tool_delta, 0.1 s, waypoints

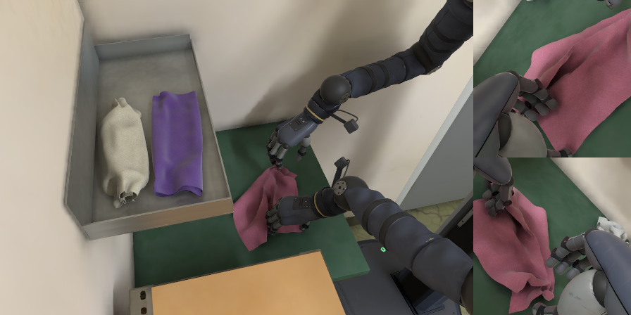R 138 746 617, -6 100 -4, -90 -7 -42, 46, tips 14 16 124, 21 77 125, 4 77 125, -13 78 122, -28 80 110. L 130 803 457, -2 100 0, 97 2 -25, 51, tips 14 -14 124, 21 -79 125, 4 -80 125, -13 -80 122, -28 -82 109. Camera 818, 0 76 64, 100 1 0

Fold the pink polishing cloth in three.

R500501501500499500499t500501500i500500500m500500500r500500500l500500500 L499500503502501500499t502500501i500500500m500500500r500500500l500500500
